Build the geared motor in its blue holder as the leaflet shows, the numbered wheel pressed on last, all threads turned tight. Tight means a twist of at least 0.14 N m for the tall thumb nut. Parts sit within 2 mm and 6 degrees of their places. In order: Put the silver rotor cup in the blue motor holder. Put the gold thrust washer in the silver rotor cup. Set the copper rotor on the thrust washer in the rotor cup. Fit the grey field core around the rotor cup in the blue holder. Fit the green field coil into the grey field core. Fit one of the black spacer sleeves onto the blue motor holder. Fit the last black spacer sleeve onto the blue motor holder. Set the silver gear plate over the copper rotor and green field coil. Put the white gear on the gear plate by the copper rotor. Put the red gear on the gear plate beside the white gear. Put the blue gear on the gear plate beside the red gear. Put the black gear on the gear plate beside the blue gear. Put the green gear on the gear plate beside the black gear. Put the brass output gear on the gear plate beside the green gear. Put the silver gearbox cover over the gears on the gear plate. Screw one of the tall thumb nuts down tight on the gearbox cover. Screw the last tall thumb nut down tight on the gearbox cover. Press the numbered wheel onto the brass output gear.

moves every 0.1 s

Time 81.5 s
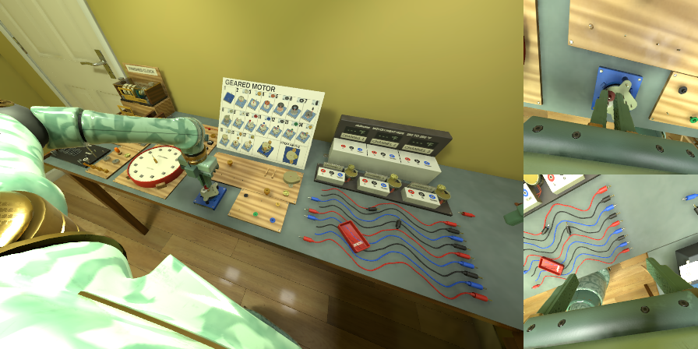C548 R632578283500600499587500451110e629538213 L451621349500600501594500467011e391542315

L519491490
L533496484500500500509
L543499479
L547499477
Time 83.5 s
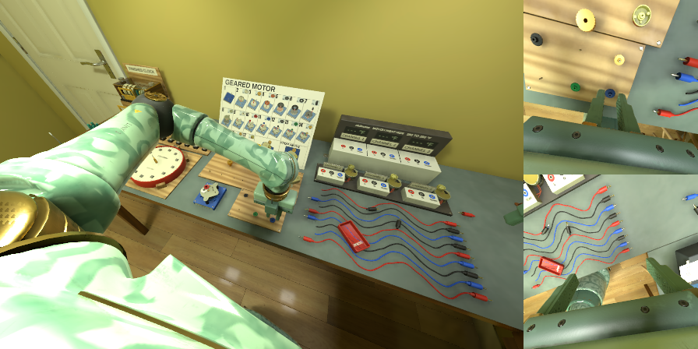C548 R632578283500600499587500451110e629538213 L510627321500600500594500467020e443549338

L500510500
L500507499
L500504500
L500501500
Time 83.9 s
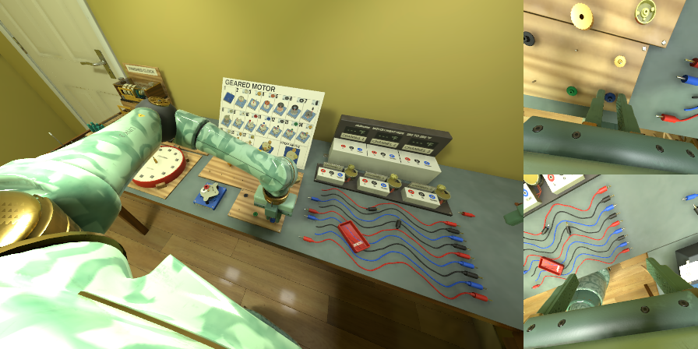C548 R632578283500600499587500451110e629538213 L510631321500600500594500467020e443551338

hold
L500499499500500500480
hold
hold
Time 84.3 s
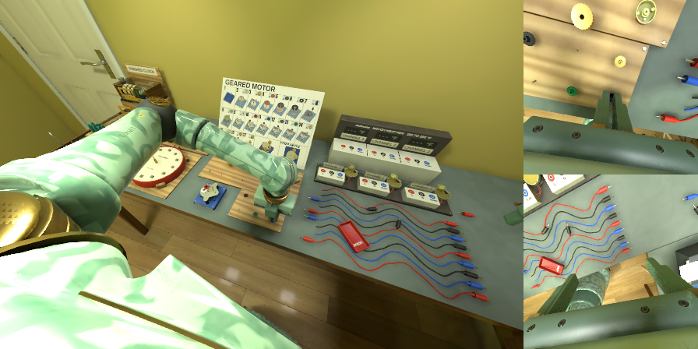C548 R632578283500600499587500451110e629538213 L510630321500600501594500467005e443551338

L500502500500500500503
L500500500
hold
hold
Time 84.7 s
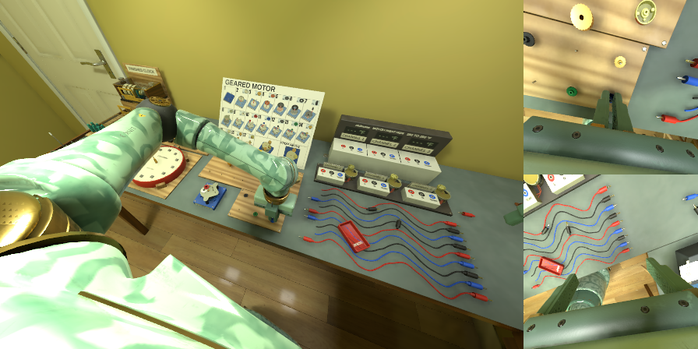C548 R632578283500600499587500451110e629538213 L510631321500600500594500467007e443551338

hold
L500500499500500500493
hold
hold
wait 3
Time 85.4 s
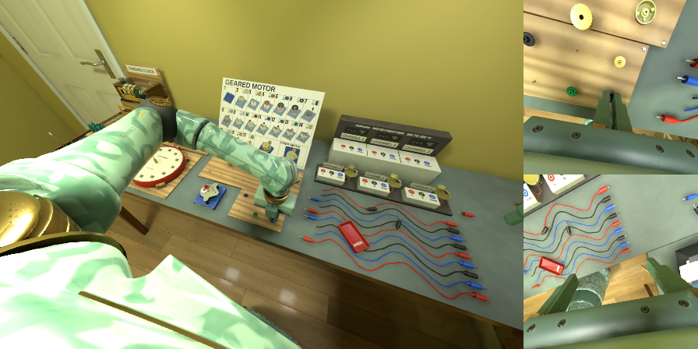C548 R632578283500600499587500451110e629538213 L510631321500600501594500467005e444551338

L500493499
L498486500
L491475504
L481469509
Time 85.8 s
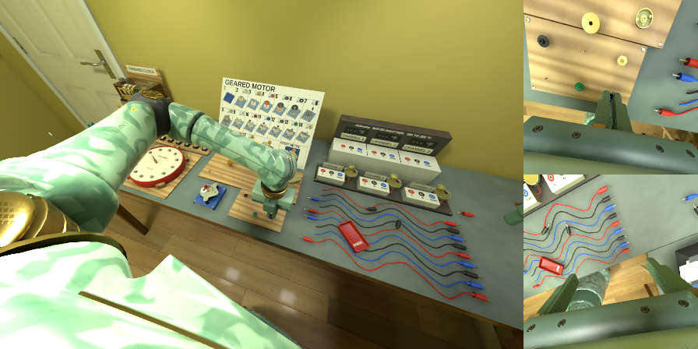C548 R632578283500600499587500451110e629538213 L507623322500600501594500466005e441548338

L468473516
L458482522
L452491526
L450497526500500500500
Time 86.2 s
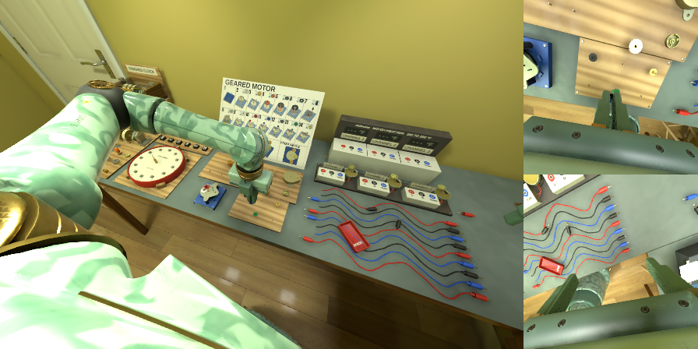C548 R632578283500600499587500451110e629538213 L490617331500600500594500466005e423542335

L450500526
L450500526
L450500526
L451500525
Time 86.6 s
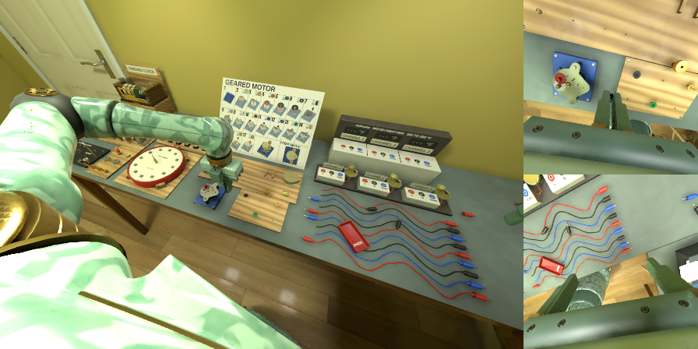C548 R632578283500600499587500451110e629538213 L469617342501600500594499466005e403542325

L454500524
L459501521
L472504514
L485507508500500500500
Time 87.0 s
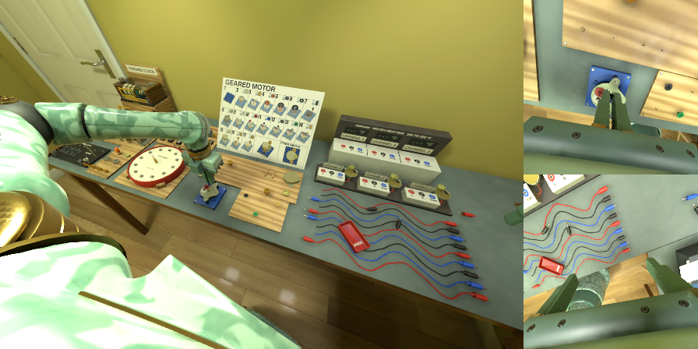C548 R632578283500600499587500451110e630538213 L455618349500600501594500466005e393542317

L494505503
hold
hold
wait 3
L501500500
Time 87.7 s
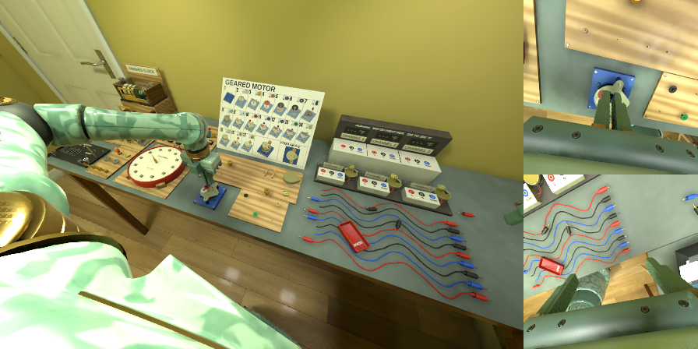C548 R632578283500600499587500451110e629538213 L454619350500600500594500466005e392542317

hold
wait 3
L500500500
L500502500
L500504500
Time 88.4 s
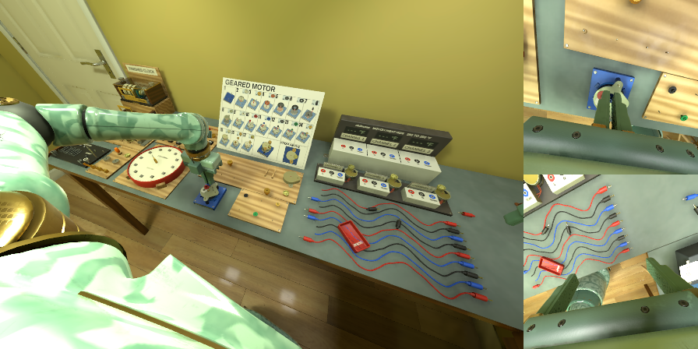C548 R632578283500600499587500451110e629538213 L454620350500600500594500466005e393542317

L500505500
L500505500
hold
L499502499
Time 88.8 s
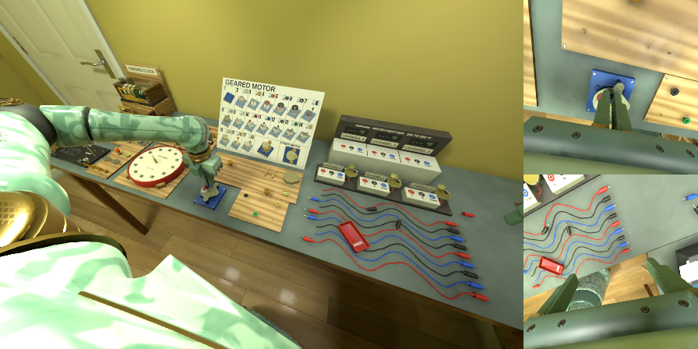C548 R632578283500600499587500451110e629538213 L454621350500600500594500466005e393543317

hold
hold
hold
L500500500
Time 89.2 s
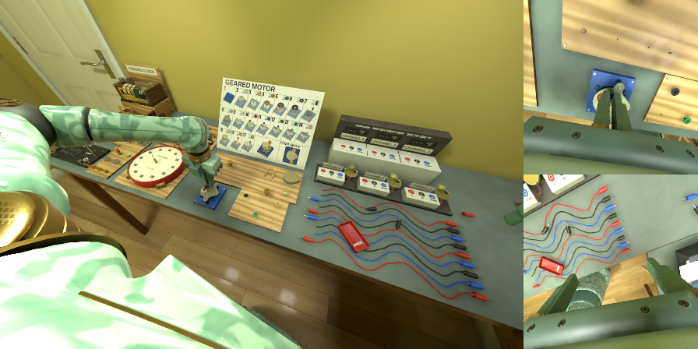C548 R632578283500600499587500451110e629538213 L454622350500600501594500466005e393543317

L500500500500500500510
L500500500500500500506
hold
hold
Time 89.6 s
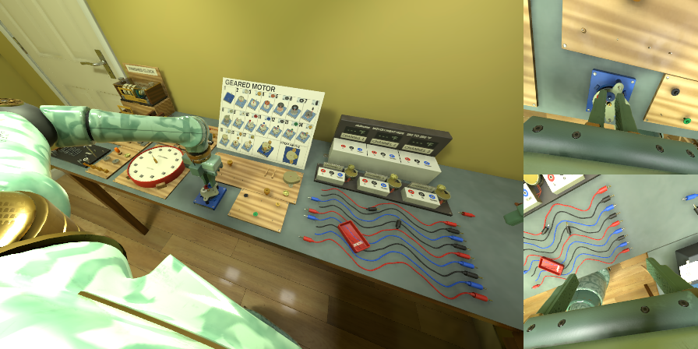C548 R632578283500600499587500451110e629538213 L454622350500600500594500466015e393543317

L501497499500500500505
L503493499
L513491498
L528494495
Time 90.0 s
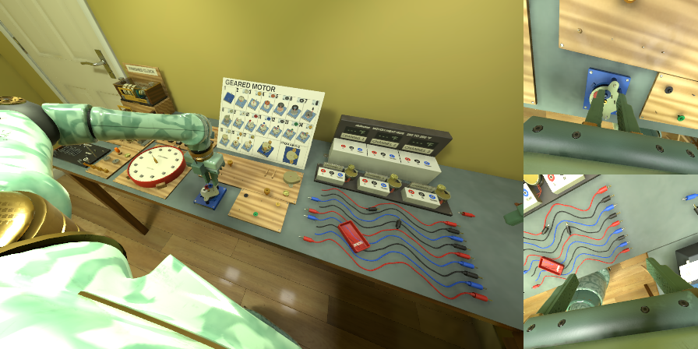C548 R632578283500600499587499451110e630538213 L458619350500600500594500467020e394543318

L542499493
L550502492e537499527
L550506492e541501526
L545511492
